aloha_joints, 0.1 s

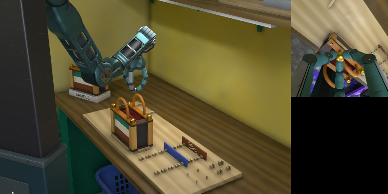R joints 19 23 91 42 -106 108, 504 -70 221, 0 0 -100, -38 -93 0, 14, tips 0 -15 152, 14 8 152, -13 7 152. Torso joints 823. Base. Camera -843 -684 813, 85 36 -39, 38 -92 -1
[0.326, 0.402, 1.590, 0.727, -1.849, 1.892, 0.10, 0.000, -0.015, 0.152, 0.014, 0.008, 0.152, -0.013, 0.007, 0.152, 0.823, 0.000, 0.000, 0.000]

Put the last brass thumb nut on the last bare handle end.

[0.275, 0.401, 1.477, 0.725, -1.818, 1.754, 0.00, 0.000, -0.007, 0.149, 0.003, 0.002, 0.147, -0.003, 0.002, 0.146, 0.823, 0.000, 0.000, 0.000]
